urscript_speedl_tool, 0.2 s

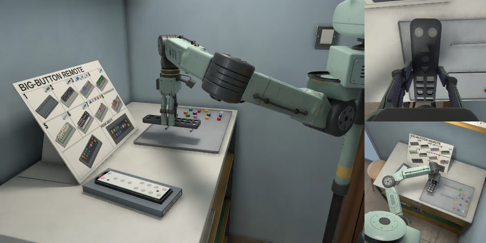R -39 332 962, 0 100 0, 29 0 96, 57. Camera 419, 0 34 94, 100 0 0

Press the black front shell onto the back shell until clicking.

speedl(in_tool([-0.009, -0.237, -0.029, -0.01, 0.02, 0.10]), a=5)
rq_move(150)
